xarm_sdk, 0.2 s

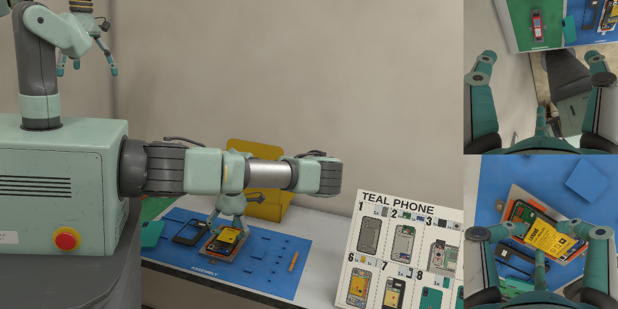R 387 -390 39, 13 -5 -99, -91 40 -14, 54, tips 0 -33 138, 31 16 138, -32 17 138. L 466 46 494, 0 0 -100, 0 -100 0, 142, tips 0 82 147, 71 -41 147, -71 -41 147. Base. Camera -669 -278 666, 94 -9 -33, -7 -100 7
right.set_servo_cartesian([387.1, -390.3, 39.1, -172.0, 0.2, -113.7])
right.set_gripper_position(322)
right.move_thumb(0.0, -33.4, 137.8)
right.move_index(31.4, 16.5, 138.2)
right.move_middle(-31.7, 16.5, 138.5)
left.set_servo_cartesian([466.0, 46.2, 494.3, -179.9, 0.1, 0.1])
left.set_gripper_position(850)
left.move_thumb(0.0, 82.0, 146.6)
left.move_index(71.1, -41.0, 146.5)
left.move_middle(-71.1, -41.0, 146.5)
base.move(0.0, 0.0, 0.0)

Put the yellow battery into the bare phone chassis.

right.set_servo_cartesian([392.3, -375.7, 32.9, -172.0, 0.2, -113.7])
right.set_gripper_position(232)
right.move_thumb(0.0, -34.1, 138.6)
right.move_index(27.3, 16.1, 137.3)
right.move_middle(-26.9, 16.1, 137.7)
left.set_servo_cartesian([465.9, 46.2, 494.4, -179.9, 0.1, 0.1])
base.move(0.0, 0.1, 0.0)
